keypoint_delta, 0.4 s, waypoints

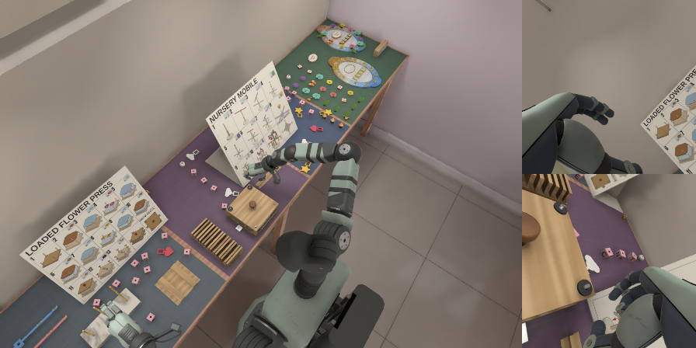R 28 1328 809, 0 100 0, -99 0 11, 19, tips 14 17 90, 14 61 92, 6 36 62, -8 34 55. L -346 1021 188, -57 71 42, 57 71 -41, 63, tips 12 -1 105, 20 -77 105, 5 -77 106, -8 -34 55. Base. Camera 1407, 4 84 54, 100 -4 0

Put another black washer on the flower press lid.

R581553593504499498495499500t500500500i500500500m500501499r500500499 L501500501502502498497496502t500500500i500500500m500500500r500500500 B500500500
